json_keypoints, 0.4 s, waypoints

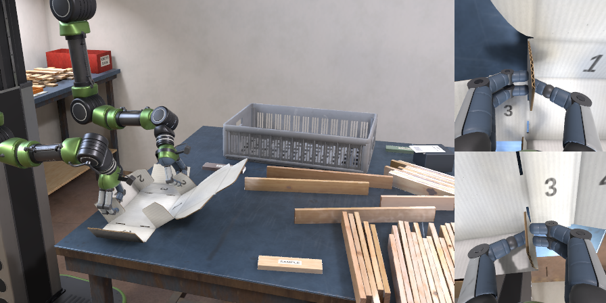R 427 -120 42, 3 0 -100, 8 -100 1, 0, tips 0 -7 128, 12 7 129, -12 9 130. L 525 125 43, 34 4 -94, 9 -100 -1, 0, tips 0 7 128, 12 -9 132, -12 -8 129. Base. Camera 1251 -1221 717, -36 87 -34, 93 38 -1
{"right": {"points": [423.8, -120.0, 161.8, 426.4, -110.5, 41.7, 428.1, -130.4, 41.9], "thumb": [0.0, -7.3, 128.0], "index": [11.5, 6.8, 129.2], "middle": [-11.5, 9.2, 130.5]}, "left": {"points": [484.2, 120.4, 155.4, 526.1, 114.7, 42.7, 524.4, 134.7, 42.8], "thumb": [0.0, 6.9, 128.5], "index": [11.5, -9.5, 131.7], "middle": [-11.5, -8.0, 129.2]}, "base": [0.0, 0.0, 0.000]}

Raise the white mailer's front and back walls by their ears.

{"right": {"points": [462.1, -114.9, 147.6, 441.8, -106.7, 29.2, 443.5, -127.1, 29.2], "thumb": [0.0, 6.1, 118.5], "index": [11.5, -2.9, 124.1], "middle": [-11.5, -4.1, 122.5]}, "left": {"points": [451.7, 117.1, 140.4, 510.9, 112.0, 35.7, 509.3, 131.9, 35.7], "thumb": [0.0, -6.3, 118.3], "index": [11.5, 5.6, 121.6], "middle": [-11.5, 2.8, 123.9]}, "base": [0.0, -0.1, 0.000]}
